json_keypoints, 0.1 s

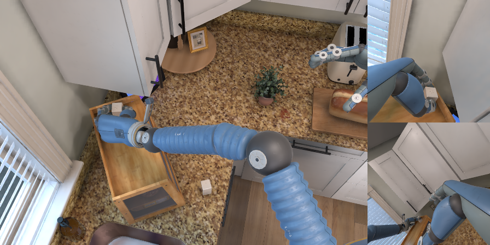R 591 -102 612, 9 96 -25, 99 -5 15, 154, tips 26 -17 196, 37 167 199, 7 168 200, -22 168 194. L 993 517 363, 73 -27 -63, -34 -94 0, 34, tips 27 -44 198, 42 -103 200, 11 -105 199, -18 -69 90. Camera 194 585 1542, 46 -20 -87, -47 -88 -5
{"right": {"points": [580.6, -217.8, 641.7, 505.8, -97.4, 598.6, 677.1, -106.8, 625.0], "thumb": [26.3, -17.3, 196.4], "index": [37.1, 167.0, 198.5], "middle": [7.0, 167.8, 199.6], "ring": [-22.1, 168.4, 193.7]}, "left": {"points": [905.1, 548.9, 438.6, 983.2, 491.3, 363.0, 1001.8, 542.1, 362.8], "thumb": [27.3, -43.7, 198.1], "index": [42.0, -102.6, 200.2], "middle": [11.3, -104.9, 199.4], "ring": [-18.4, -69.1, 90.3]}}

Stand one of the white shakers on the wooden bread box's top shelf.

{"right": {"points": [580.9, -217.9, 641.7, 506.1, -97.5, 598.5, 677.4, -106.8, 625.1]}, "left": {"points": [904.7, 548.1, 430.8, 985.5, 497.6, 355.3, 999.0, 534.7, 355.2], "thumb": [30.7, -68.7, 191.1], "index": [40.1, -88.7, 196.3], "middle": [10.0, -93.5, 195.6], "ring": [-18.4, -69.2, 90.4]}}
